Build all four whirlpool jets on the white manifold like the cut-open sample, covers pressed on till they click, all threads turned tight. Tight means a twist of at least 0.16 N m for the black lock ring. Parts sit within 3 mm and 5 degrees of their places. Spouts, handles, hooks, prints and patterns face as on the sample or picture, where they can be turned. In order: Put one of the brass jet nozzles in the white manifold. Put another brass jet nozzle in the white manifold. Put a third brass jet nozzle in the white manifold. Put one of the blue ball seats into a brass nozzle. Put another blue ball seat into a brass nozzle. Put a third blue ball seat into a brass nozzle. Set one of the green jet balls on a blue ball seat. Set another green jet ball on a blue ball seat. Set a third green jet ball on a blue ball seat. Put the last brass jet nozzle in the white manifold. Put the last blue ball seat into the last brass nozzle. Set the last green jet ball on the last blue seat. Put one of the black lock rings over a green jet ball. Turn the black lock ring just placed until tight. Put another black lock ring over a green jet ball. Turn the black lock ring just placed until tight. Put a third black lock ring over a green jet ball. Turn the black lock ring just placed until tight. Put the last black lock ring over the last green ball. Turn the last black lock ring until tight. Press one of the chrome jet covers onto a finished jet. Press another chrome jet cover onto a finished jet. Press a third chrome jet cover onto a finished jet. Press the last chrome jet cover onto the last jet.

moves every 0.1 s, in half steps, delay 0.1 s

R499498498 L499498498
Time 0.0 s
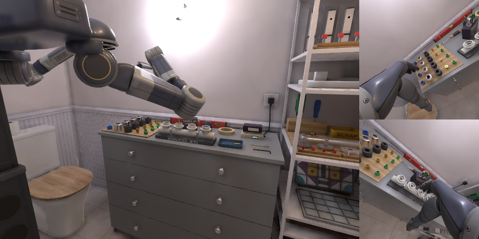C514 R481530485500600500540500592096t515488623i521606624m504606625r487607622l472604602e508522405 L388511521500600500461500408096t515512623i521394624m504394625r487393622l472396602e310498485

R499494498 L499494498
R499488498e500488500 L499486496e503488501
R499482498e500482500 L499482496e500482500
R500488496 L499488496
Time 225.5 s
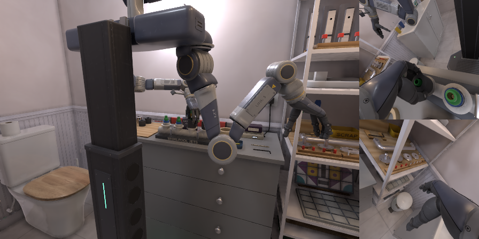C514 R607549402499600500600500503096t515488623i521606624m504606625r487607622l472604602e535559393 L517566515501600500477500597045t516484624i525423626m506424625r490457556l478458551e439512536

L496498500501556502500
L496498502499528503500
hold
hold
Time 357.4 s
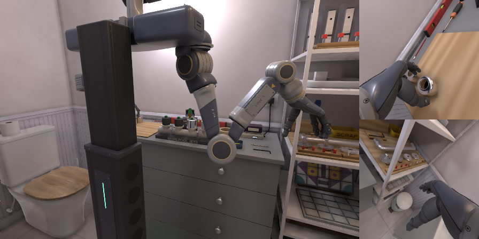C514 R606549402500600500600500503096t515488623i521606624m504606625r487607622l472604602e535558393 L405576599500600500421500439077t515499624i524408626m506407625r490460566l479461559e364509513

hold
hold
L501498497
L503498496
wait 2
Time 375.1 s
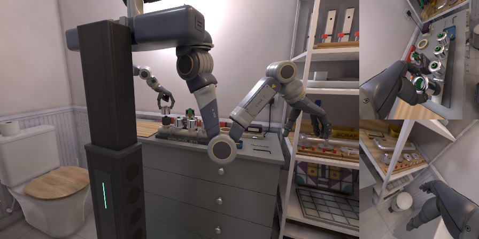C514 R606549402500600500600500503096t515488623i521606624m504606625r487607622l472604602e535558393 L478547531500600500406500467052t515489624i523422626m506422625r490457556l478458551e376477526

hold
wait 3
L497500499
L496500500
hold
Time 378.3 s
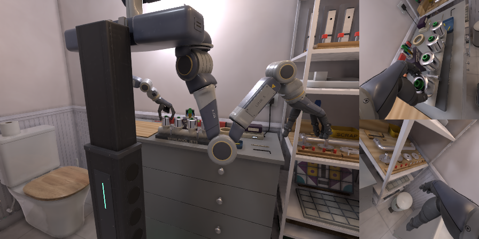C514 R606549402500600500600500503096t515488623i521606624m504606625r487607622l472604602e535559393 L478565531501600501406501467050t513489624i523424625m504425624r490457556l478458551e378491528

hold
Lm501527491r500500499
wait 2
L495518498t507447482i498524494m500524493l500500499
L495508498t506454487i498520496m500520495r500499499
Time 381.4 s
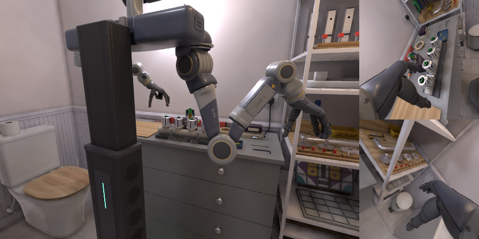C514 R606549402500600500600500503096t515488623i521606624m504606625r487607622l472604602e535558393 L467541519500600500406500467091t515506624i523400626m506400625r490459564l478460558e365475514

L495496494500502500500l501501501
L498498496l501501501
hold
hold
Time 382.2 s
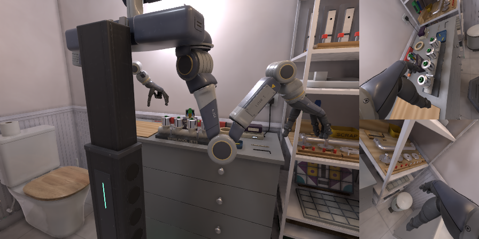C514 R606549402500600500600500503096t515488623i521606624m504606625r487607622l472604602e535558393 L466540518500600500405500468091t515506624i523400626m506400625r491460566l479461559e364475513

hold
hold
hold
hold
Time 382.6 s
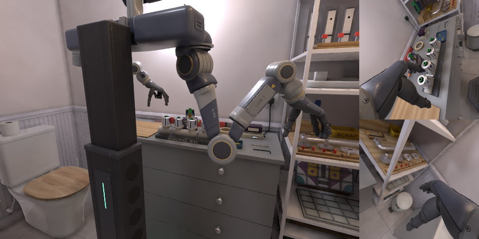C514 R606549402500600500600500503096t515488623i521606624m504606625r487607622l472604602e535558393 L466540518500600500405500468091t515506624i523400626m506400625r490460566l479461559e364475513

done
